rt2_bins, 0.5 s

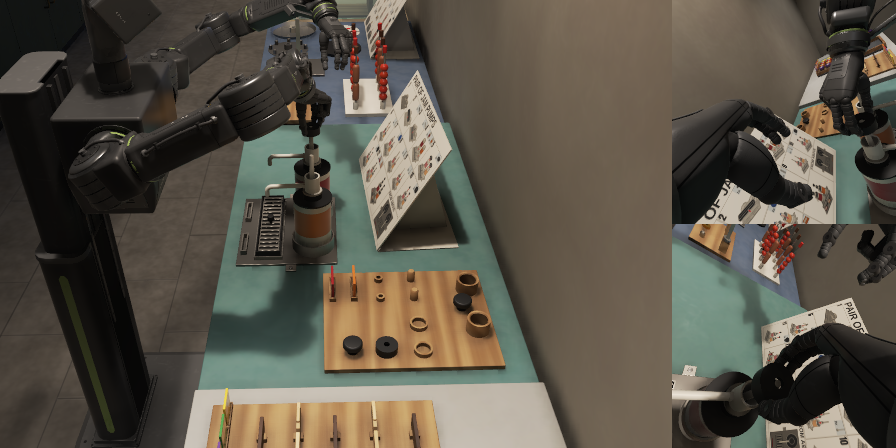R 427 156 247, 3 -1 -100, 49 87 0, 36, tips 14 13 105, 20 62 106, 5 61 105, -8 36 47, -18 35 43. L 477 297 335, 0 -39 -92, -51 79 -34, 54, tips 13 -6 105, 20 -73 105, 6 -73 105, -8 -34 55, -18 -33 50. Base. Camera 475 -1217 957, 0 81 -58, 100 -1 -1

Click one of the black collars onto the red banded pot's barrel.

0 128 128 120 129 129 128 187 127 131 127 128 126 127 128 126 127 128 128 128 128 128 128 128 128 128 128 128 128 83 128 128 128 128 128 128 128 128 128 128 128 128 128 128 128 128 128 128
